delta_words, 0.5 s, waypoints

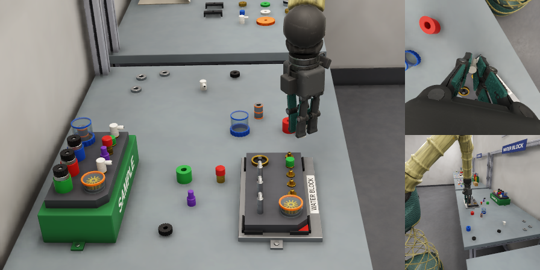R 180 736 1230, 1 100 0, 47 0 -88, 15. Camera 1684, -3 52 85, 100 5 0

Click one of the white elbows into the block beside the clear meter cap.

R left 34 up 5 near 135 cw 24 close 8
